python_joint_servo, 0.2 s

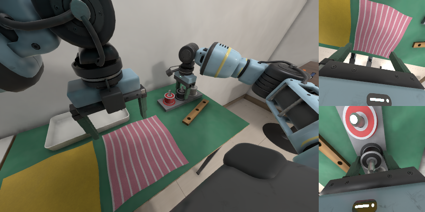R joints 126 57 -83 84 89 -96 -61, 584 -399 804, 0 1 -100, 100 -2 0, 62. L joints 149 6 -84 93 -68 96 -90, 429 -50 938, 0 0 -100, 0 -100 0, 110. Torso joints 241. Base. Camera 235 -43 1147, 64 -39 -67, -52 -85 0
right.servo_j([2.202, 0.995, -1.444, 1.473, 1.561, -1.677, -1.069])
right.gripper.move(0.062)
left.servo_j([2.593, 0.097, -1.472, 1.631, -1.186, 1.676, -1.569])
left.gripper.move(0.110)
torso.move(0.241)
base.move(0.000, 0.000, 0.000)

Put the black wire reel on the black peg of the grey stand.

right.servo_j([2.211, 0.995, -1.438, 1.473, 1.565, -1.689, -1.069])
right.gripper.move(0.067)
